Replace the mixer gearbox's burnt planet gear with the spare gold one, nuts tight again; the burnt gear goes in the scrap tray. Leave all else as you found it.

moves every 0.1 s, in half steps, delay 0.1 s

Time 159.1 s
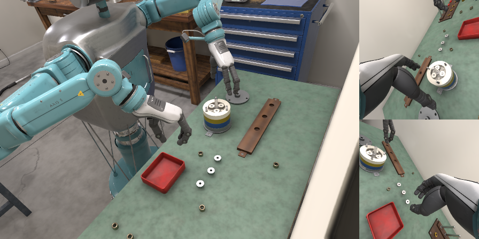C541 R481612358500600500599500487028t515525624i524568626m506568626e389581342 L520618420500600501457499590096t515512623i524399626m507393625e521571514

L478540470
L492534488
hold
L500506500
hold
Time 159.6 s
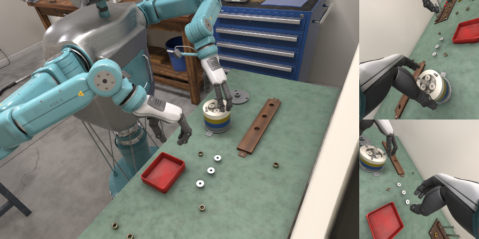C541 R481612358500600500599500487028t515525624i524568626m506568626e389581342 L514626412500600500457500591096t516512623i524399626m507393625e520575506

hold
hold
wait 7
L499512501
L499526501
L500536500
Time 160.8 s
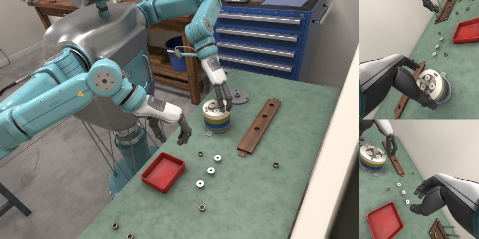C541 R481612358500600500599500487028t515525624i524568626m506568626e389581342 L514627412500600500458500591096t516512623i524399626m507393625e520575506

L500534500
L499526499
L500516500
L500510500
L500508500
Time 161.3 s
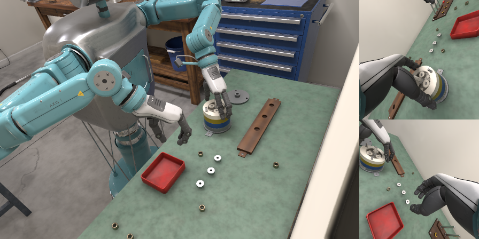C541 R481612358500600500599500487028t515525624i524568626m506568626e389581342 L514634412500600500458500591096t516512623i524398626m507393625e520580505

Li500495498
hold
Lt499492501i500497499m500503500
Lt499490502i500499500m500505500
hold
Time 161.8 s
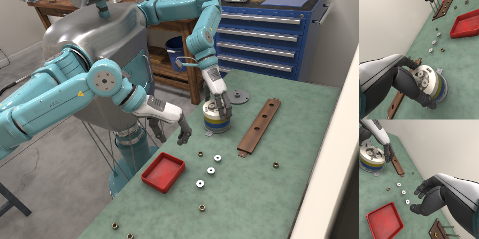C541 R481612358500600500599500487028t515525624i524568626m506568626e389581342 L514635412500600500458500591096t515510623i524397625m507394625e520580505

Lt500499500m500505500
Lm500505500
Lm500505500
Lt500494501i500503501m500501500
Lt500484502i500507502m500505500
Lt500475502i499511503m500510501
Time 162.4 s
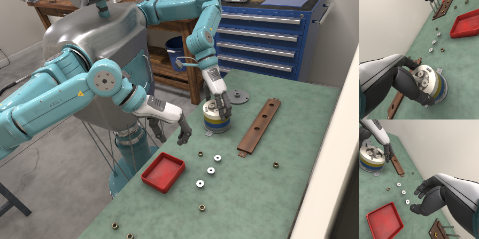C541 R481612358500600500599500487028t515525624i524568626m506568626e389581342 L514635412500600500458500591090t515504624i524397625m506400625e520580505

Lt501474501i499511502m500512500
Li499512503m500513500
hold
Li499510502
Li499511502
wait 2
L500486500
L500472500
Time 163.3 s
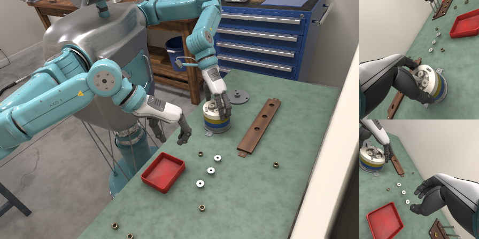C541 R481612358500600500599500487028t515525624i524568626m506568626e389581342 L514635412500600501458500591086t515502625i524400626m506401625e520580505

L500464500
L500464500e497474503
L500462500
L503460503
L512454516
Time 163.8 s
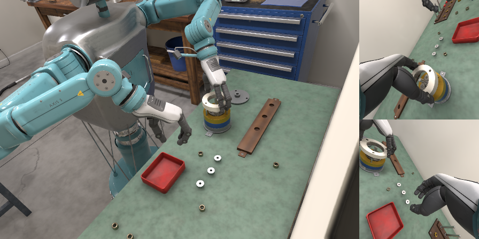C541 R481612358500600500599500487028t515525624i524568626m506568626e389581342 L514625412500600500458500591086t515502625i524400626m506401625e520575506

L526454537500498500500t499475500
L542470564500496500500
R499500501 L557490586e515502588
L565510595499496501500e512508601
L565526595
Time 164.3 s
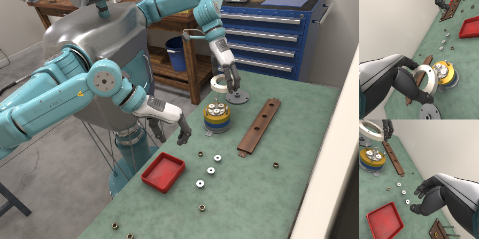C541 R481612358500600500599500487028t515525624i524568626m506568626e389581342 L525618427500600500456500590086t514502625i524400626m506401625e522572519

L559550587501496501500
L551570575
L536580553
L522578533501498499500t502475501
L509562514
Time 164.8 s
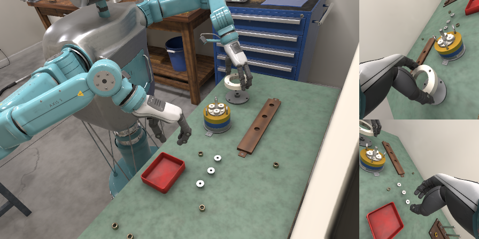C541 R481612358500600500599500487028t515525624i524568626m506568626e389581342 L537634446500600500454500589086t514502625i524400626m506401625e523581540

L504542504e500516503
L500522500e500504500
hold
hold
hold
hold
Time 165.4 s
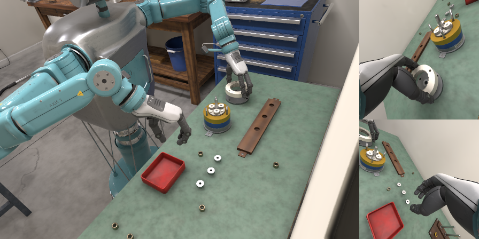C541 R481612358500600500599500487028t515525624i524568626m506568626e389581342 L538642447500600500453500588086t515502625i524400626m506401625e522585541

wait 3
L500516500
L501534501499500501500
L500536503
L500528503
L500514500
